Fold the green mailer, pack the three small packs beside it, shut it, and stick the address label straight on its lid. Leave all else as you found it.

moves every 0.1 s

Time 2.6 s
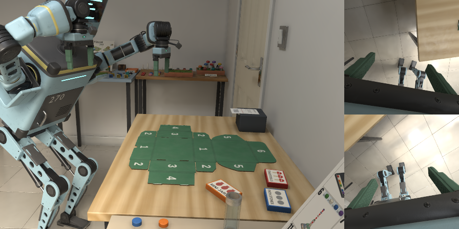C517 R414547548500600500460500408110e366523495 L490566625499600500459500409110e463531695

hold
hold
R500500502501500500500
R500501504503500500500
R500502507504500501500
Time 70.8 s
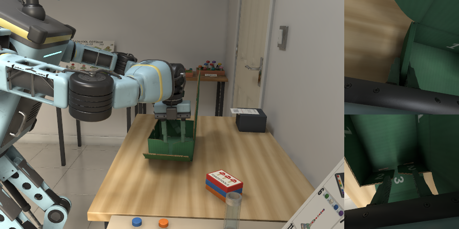C517 R507595478508600500599492492046e458544414 L512607529553584494490499401010e450551601

L501513498501498501508e502503494
L501518498e501505494
L500517498501499500505e500506495
L500514498
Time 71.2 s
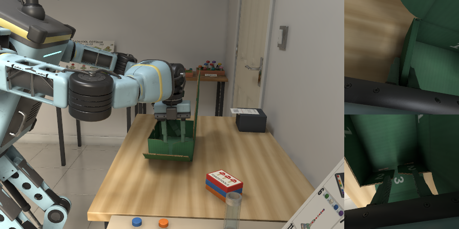C517 R507595478508600500599492492046e458544414 L512609528553585494490499400011e450552600

hold
hold
hold
hold
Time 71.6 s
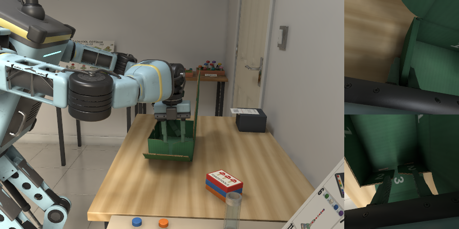C517 R507595478508600500599492492046e458544414 L512609528552585494490499400010e450552600

R495487495500501505494
R493467489500504509500
R496465483501516506500
R496480477501527504500
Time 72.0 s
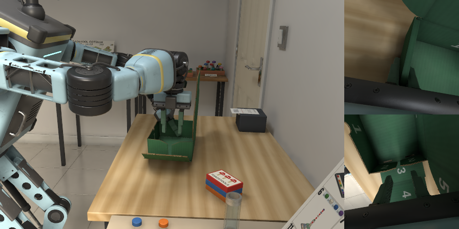C517 R504585474500600500598500481040e458540412 L512610528551586494490499401010e450552600

R497488474501532503500e492494479
R498489474501534502500e491494479
R498489475501535502500e490496479
R498492474501534502500e489498479
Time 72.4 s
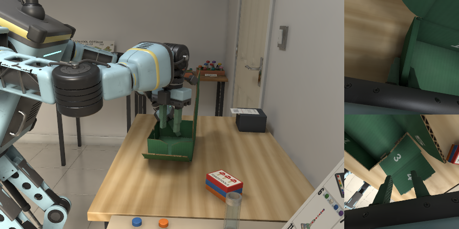C517 R503579463498600503576504435040e454537403 L512610528551586494490499401010e450552600

R497502468502534502500e485503474
R497513462502534502500e480508470
R496519459502534501500e477510469
R497519460502534501500e475508470
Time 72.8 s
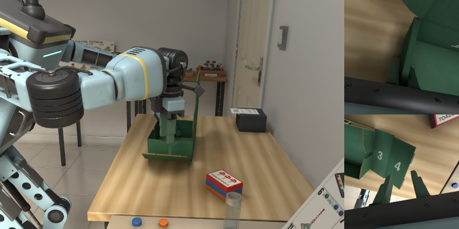C517 R501583447498600507534507406040e446540391 L512610528551586494490499401010e450552600

R497520460502534501500e474508472
R498522463502532501500e476507476
R499532481500520500500e487510489
R501538502499508500500
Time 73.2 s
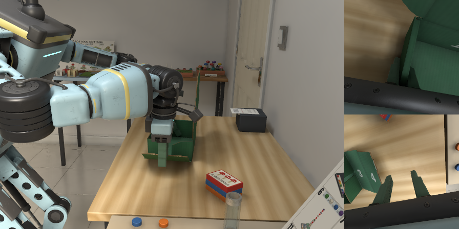C517 R499593433501600510491510401040e437544381 L512610528551586494490499401010e450552600

R504517521500501500500
R505489531503500500500
R505471532505500499500
R504468532507499500500
